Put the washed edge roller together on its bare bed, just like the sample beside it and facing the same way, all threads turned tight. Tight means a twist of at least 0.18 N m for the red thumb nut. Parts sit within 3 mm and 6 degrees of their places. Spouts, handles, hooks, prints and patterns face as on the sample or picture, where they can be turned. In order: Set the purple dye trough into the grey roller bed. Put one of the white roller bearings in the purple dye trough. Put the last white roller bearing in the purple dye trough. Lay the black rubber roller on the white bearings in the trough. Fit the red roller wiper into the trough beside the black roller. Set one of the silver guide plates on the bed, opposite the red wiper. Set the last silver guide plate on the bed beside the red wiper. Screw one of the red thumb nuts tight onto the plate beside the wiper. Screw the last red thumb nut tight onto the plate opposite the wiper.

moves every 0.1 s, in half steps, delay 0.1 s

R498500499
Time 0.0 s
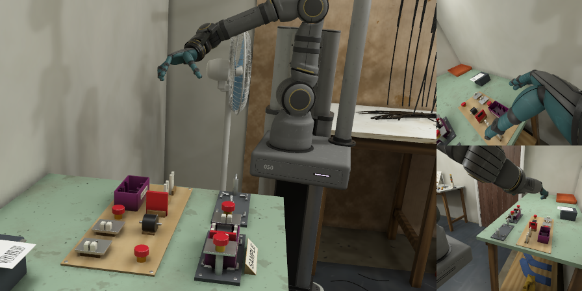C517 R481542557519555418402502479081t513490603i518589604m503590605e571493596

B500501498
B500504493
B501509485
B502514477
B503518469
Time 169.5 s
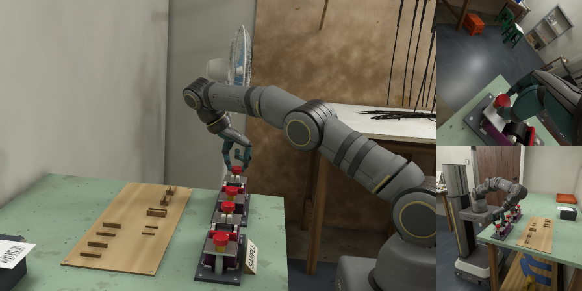C517 R521594526499600500600501499012t512523604i513556605m505538553e553549471

hold
hold
R499500504500488500500t504512497i501489497
R499498504498474499500t502504499i501496499
R499498504501450498500t500499500i500501500
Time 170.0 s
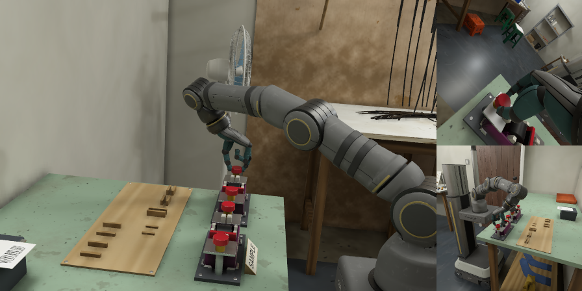C517 R521594526499600500600501500012t513523604i513556605m505538553e553549471

R499498504501424498500t500499500
R499498502501396498500t500499500i500502500
R498498499498372499500t500498500i500502500
R499500497498358499500t500495500i500505500m500500501
R499500497499352497500t500494500m500499504
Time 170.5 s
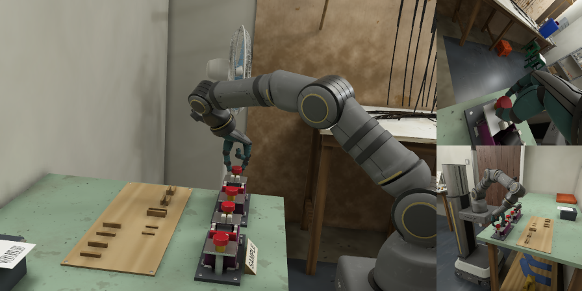C517 R521594528499600500587500550016t512520604i512559605m505538553e558533461

R498500496501350498500t500494500m500498506
R498500496500350500500t500498500m500499506
R498500496500356500500m500500505
R498500496500362500500
R498500496502372501500m500500502
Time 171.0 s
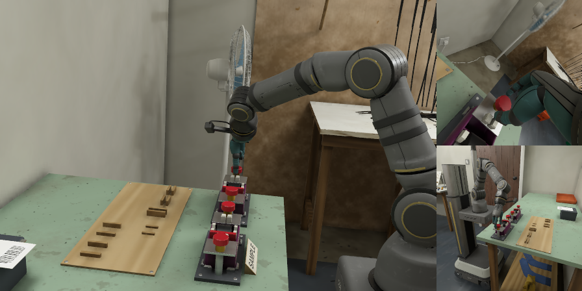C517 R521594527500600499503501600023t512514604i512563605m505536560e577518452

R500498500502384501500
R501498503503392502500m500500501
R498498506501392503500e557510561
R497498505501386503500
R495496504499376504500
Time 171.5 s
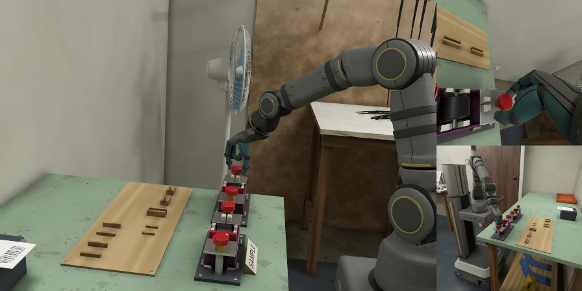C517 R522595526502600500429502570023t512515604i512563605m505536562e588515457

R494492501498364506500
R496492502497356505500
R496494502497352505500
R501496503498350503500
R502500501496350502500
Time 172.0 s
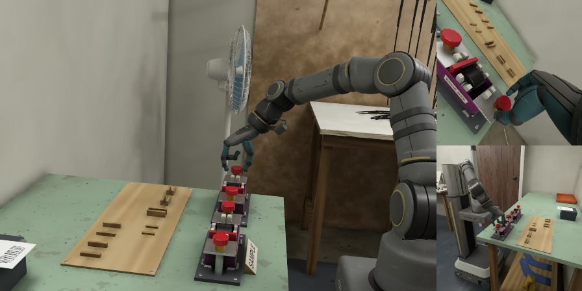C517 R521594527502600501401502486023t512515604i512563605m505536562e596526477

R502502501497360501500
R503504499498382499500
R503504499498412499500
R502502497498448499500
R501500498498474499500
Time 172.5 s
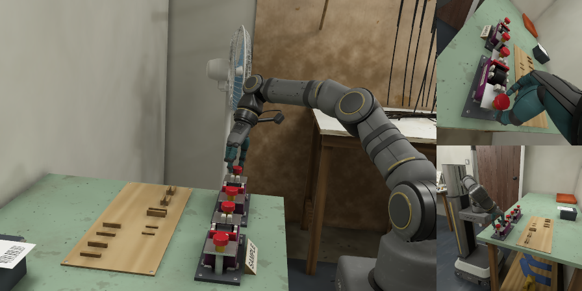C517 R521594527500600500449500414023t512515604i512563605m505536562e581548491

hold
hold
hold
hold
R498500499500504500500t500502500i500499500
R498500499500508500500t500508500i500493500
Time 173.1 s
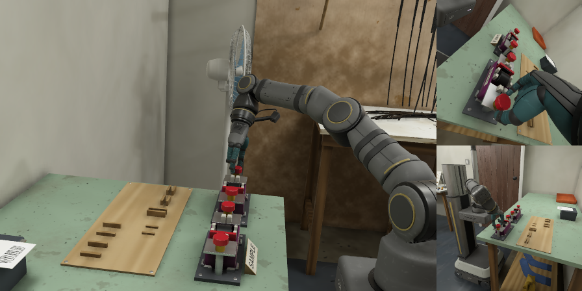C517 R521594527500600500459500409023t512515604i512563605m505536562e577552491

R500500500500520500500t500512500i500489500
R500500500500534500500t500502500i500497500
R500498500500560500500t501508498i501493498m500500499
R498498499500586500500t502515495i503485495m500500497
R498498499500612500500t503522493i503480493
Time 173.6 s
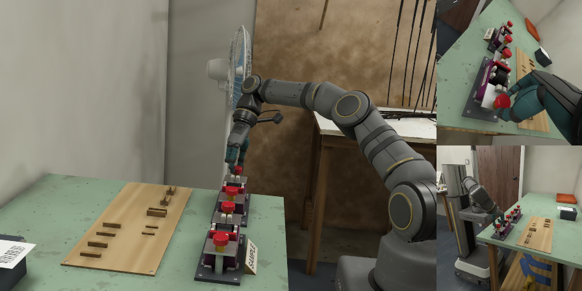C517 R521594527500600500440500420013t512521604i513557605m505536562e586543490

R501498498500632500500m500500497
R501498498500644500500t504522493i503481494m500500497
R501500498500648500500i503482494
R501500498500650500500t505523492m500500497
R502500497502648501500
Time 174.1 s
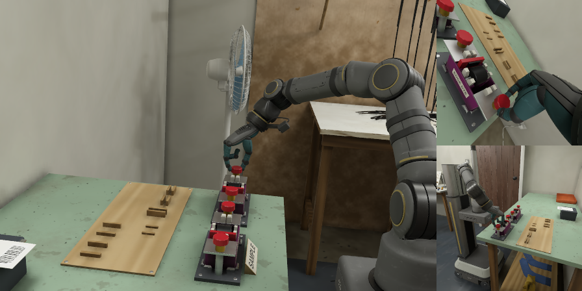C517 R521594527501600500401501488011t510522604i514554605m505537557e596526477

R502500497502638501500
R499498497503624502500t507522492m500500498
R498498496502612501500
R495498497502608501500t507520493m500501498
R494498498502606501500
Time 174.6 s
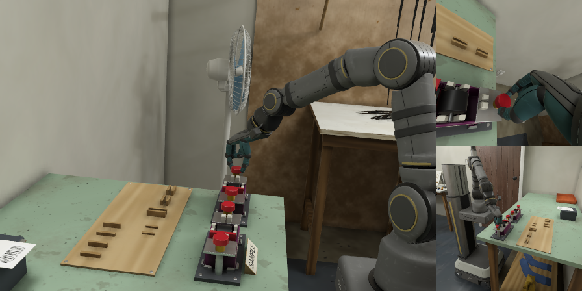C517 R522595527501600499431502572010t510524603i513556605m506537554e588515457

R494498498504612501500
R494498501506626499500e432520492
R494496501504638498500
R494496501504648498500
R494496501504646498500
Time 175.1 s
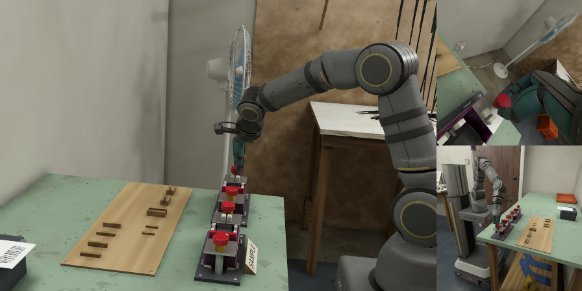C517 R522595527499600498504502600011t511523604i513556605m506538553e577517452

R494498501504638498500t508522493m500500499
R494498501502626497500
R494498501502614497500
R494498501499602497500
R496498499499590497500
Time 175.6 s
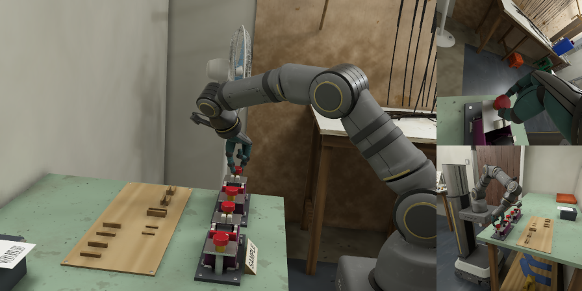C517 R522594527499600500586501550011t507522604i514554605m506538552e557534461

R496498499498580499500t514522492
R496498499500568500500
R496498499500554500500
Rt517522492
hold
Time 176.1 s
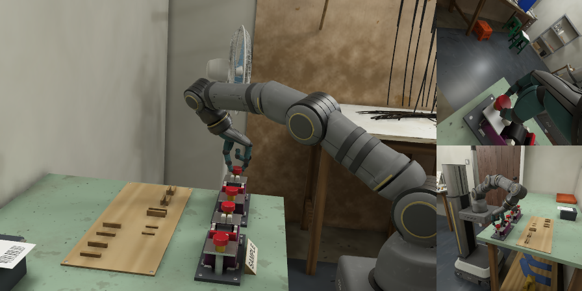C517 R522594527499600500600501507010t506524603i514555605m506538552e553547469

hold
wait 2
R497496501t512518495i501484494
Rt506507499i500494498
R497492501501496498500t500499500i500501500
R498488499501488498500i500501500
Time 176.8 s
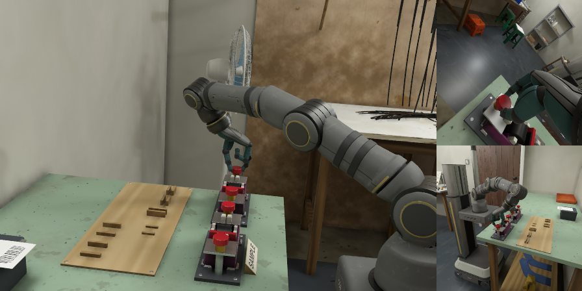C517 R521594527499600501600501500011t505523603i514557605m506538552e553549471

R499478497506472499500t501498500i500501500
R499470497509456501500t500498500i500501500
R501462496513440502500t501494500i500505500m500500501
R505460493515428503500t504489500i500510500m500499505
R508458491515420506500t505490501i499508500m500500506e570392429
